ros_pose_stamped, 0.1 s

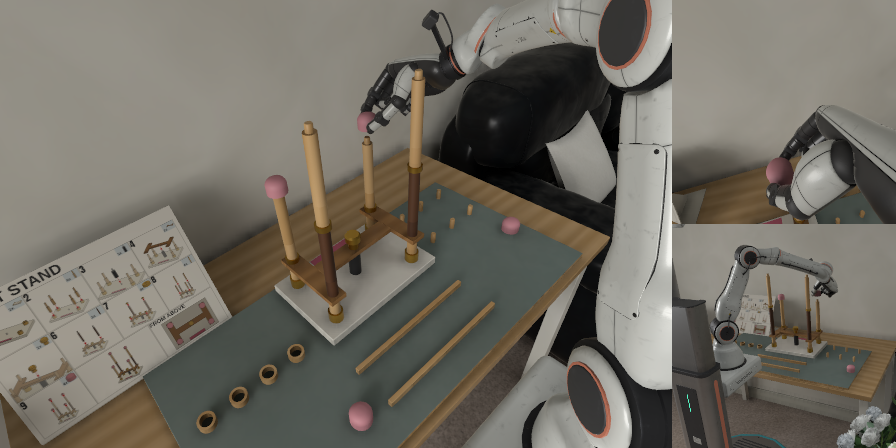R 693 -213 369, 28 66 -70, 90 -44 -5, 21, tips 21 36 176, 22 94 178, 9 64 89, -15 61 79, -31 60 72. Base. Camera 84 351 781, 62 -45 -65, -65 -76 -9
pose: {position: {x: 0.6926, y: -0.2129, z: 0.3685}, orientation: {x: -0.787, y: -0.478, z: -0.317, w: 0.226}}
gripper: {position: 0.0213}
thumb: {thumb_x: 0.0213, thumb_y: 0.0360, thumb_z: 0.1762}
index: {index_x: 0.0215, index_y: 0.0936, index_z: 0.1777}
middle: {middle_x: 0.0094, middle_y: 0.0635, middle_z: 0.0888}
ring: {ring_x: -0.0146, ring_y: 0.0610, ring_z: 0.0794}
little: {little_x: -0.0312, little_y: 0.0597, little_z: 0.0722}
base: {forward: 0.0000, left: 0.0000, turn_left: 0.000}

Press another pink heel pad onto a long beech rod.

pose: {position: {x: 0.6938, y: -0.2117, z: 0.3612}, orientation: {x: -0.786, y: -0.476, z: -0.322, w: 0.228}}
gripper: {position: 0.0061}
thumb: {thumb_x: 0.0224, thumb_y: 0.0525, thumb_z: 0.1725}
index: {index_x: 0.0237, index_y: 0.0779, index_z: 0.1738}
middle: {middle_x: 0.0094, middle_y: 0.0636, middle_z: 0.0887}
ring: {ring_x: -0.0146, ring_y: 0.0607, ring_z: 0.0794}
little: {little_x: -0.0303, little_y: 0.0593, little_z: 0.0726}
